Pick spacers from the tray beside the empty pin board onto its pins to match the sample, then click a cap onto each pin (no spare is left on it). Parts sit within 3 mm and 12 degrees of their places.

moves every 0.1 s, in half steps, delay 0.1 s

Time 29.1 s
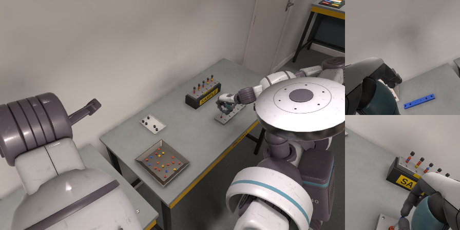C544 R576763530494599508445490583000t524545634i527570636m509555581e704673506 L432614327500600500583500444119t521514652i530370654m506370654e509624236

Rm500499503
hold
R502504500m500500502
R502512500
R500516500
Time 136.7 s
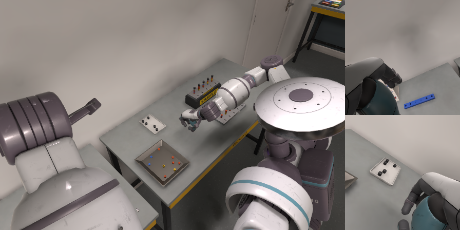C544 R516765495493600507431490572003t524541633i527575635m508554593e637687535 L432614327500600499583499444119t521514652i530370654m506370654e509623236

R419510427500494500500e377522494
R419510427500494500500e380522488
R421510425500494502500e385520481
R423512425500492502500e388522475
R424514422500492500500e392522470
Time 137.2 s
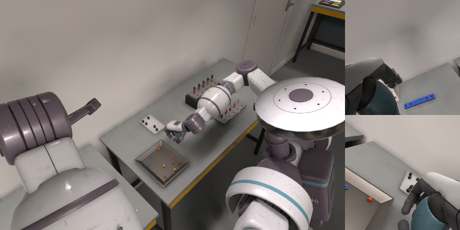C544 R494767475493600506428490568003t524541633i527575635m508554593e603692532 L431613327500600499583499444119t521514652i530370654m506370654e509623236

R424514422500494500500e393522464
R422512423500494502500e396520458
R426514422500494502500e402522455
R429514424e408520452
R436514431500496500500e420520453
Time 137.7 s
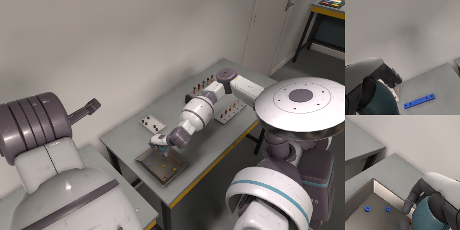C544 R474771454493600506424490564003t524541633i527575635m508554593e575698522 L431614327500600499583499444119t521514652i530370654m506370654e509623236

R452512447e441514463
R470510465
R484504486
hold
hold
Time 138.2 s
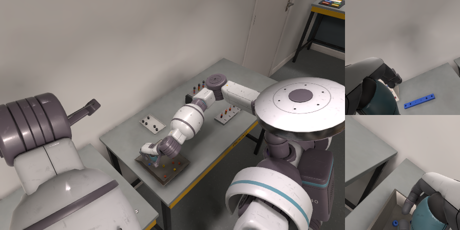C544 R464774443493600506423491563003t524541633i527575635m508554593e560702513 L431614327500600500583499444119t521514652i530370654m506370654e509623236

R502500500
R500502498
R498514496
R495526495
R495530495
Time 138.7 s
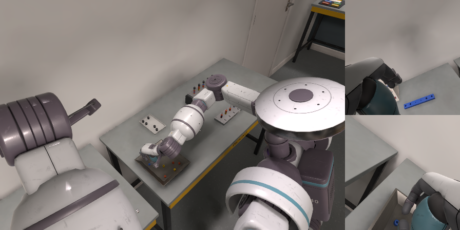C544 R464776443493600506423491563003t524541633i527575635m508554593e560703513 L432614327500600500583499444119t521514652i530370654m506370654e509623236

R498524498
hold
R500504500
Re500494502
hold
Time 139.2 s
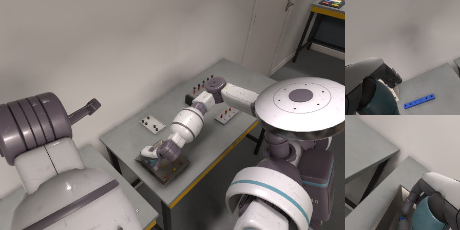C544 R463780442493600506423490563003t524541633i527575635m508554593e559706512 L432614327500600500583499444119t521514652i530370654m506370654e509623236

hold
Rt500502500i500498500
Rt500505500i500495500
hold
Rt500504500i501495500
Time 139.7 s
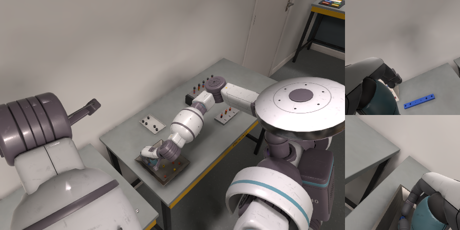C544 R463780442493600506423490563000t524544633i527572636m508554593e559705512 L431614327500600500583499444119t521514652i530370654m506370654e509623236

Rt500499500i500499500
Rt501501498i501497498m500500498
R500500500t501502498m500499496
R500492500t501504498i501497498
R500484502t500504499i500497499m500500496
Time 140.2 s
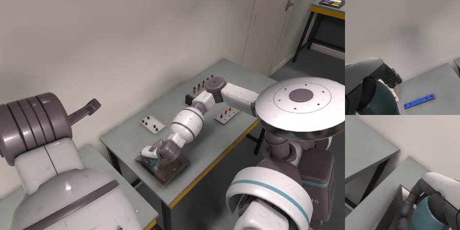C544 R463780442493600506423490563000t524544633i528570635m508553590e559705512 L431614327500600500583499444119t521514652i530370654m506370654e509623236

R507476507m500500496
R518472518m500500496
R537474540m500500496e542476533
R553478560500504500500m500500496e564474545
R565480573500506500500t500502499i500498499m500501498e582476551
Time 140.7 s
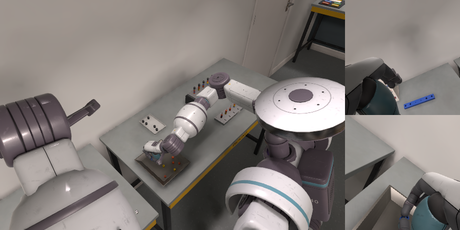C544 R467774447492600506423490563000t524545633i527570636m509553585e564701516 L431614326500600500583499444119t521514652i530370654m506370654e509623236

R571482576500506500500m500501500e592478550
R576484578500506500500e598478547
R575486576500506498500m500501501e602478542
R575488576500506498500t501503499i501497499e605478536
R575486576500506500500e610478531
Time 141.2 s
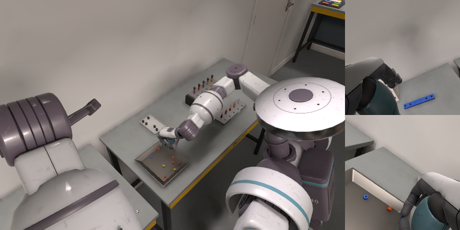C544 R488769469492599506427490567000t524545633i527570636m509555584e589696529 L432614327500600500583500444119t521514652i530370654m506370654e509624236

R577488575500506500500i501496498m500500499e612478525
R577490575500506498500t500504498m500500498e613478519
R577490574500506498500e614478513
R581490571500506500500m500500498e617480504
R581490569500506500500t501504498e621480500
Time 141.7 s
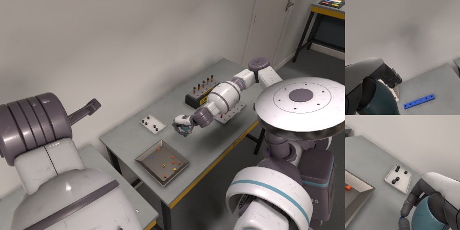C544 R510766489493599507430490571000t524545633i527570636m509555582e620690535 L432614327500600500583500444119t521514652i530370654m506370654e509624236

R583490569500506500500e620478492
R585492569500506498500
R584492567500506498500
R584492567500506500500
R586494564500506500500
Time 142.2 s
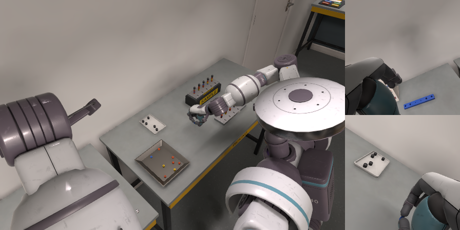C544 R532763508493600507434490575000t524545633i527570636m509555581e654684532 L432614327500600500583500444119t521514652i530370654m506370654e509624236

R588492562500506500500
R588492560500506500500
R590494560500508500500
R590496560500508500500
R590496560500506500500
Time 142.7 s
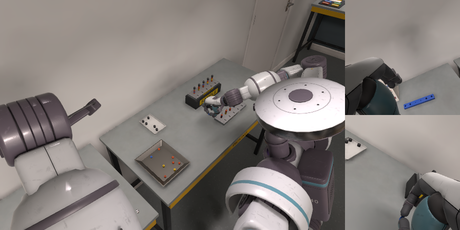C544 R556761525493600507439490579000t524545633i527570636m509555581e685679520 L432614327500600500583500444119t521514652i530370654m506370654e509624236

R591496558500506500500e591484435
R591498558500506500500e587490431
R591500558500506500500
R589504554
R580504549500504500500
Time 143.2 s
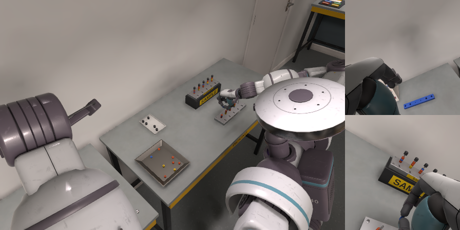C544 R581761540494600508443490582000t524545633i527570636m509555581e708675502 L432614327500600500583500444119t521514652i530370654m506370654e508624236

R559510535
R537512524
R518508512
hold
hold
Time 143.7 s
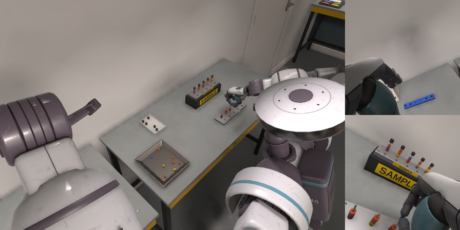C544 R593763548494600508444490583000t524545633i527570636m509555581e716671493 L432614327500600500583499444119t521514652i530370654m506370654e509624236

hold
R500504500e500508500
R500510500
R500512500
R500514500
R500518500
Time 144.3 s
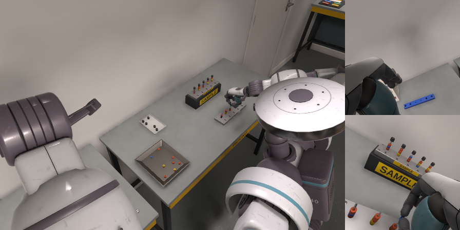C544 R593764548494599508444490583000t524545633i527570636m509555581e716672493 L432614327500600500583499444119t521514652i530370654m506370654e509624236

R500524500
R500526500
R500522500
R500514500
hold
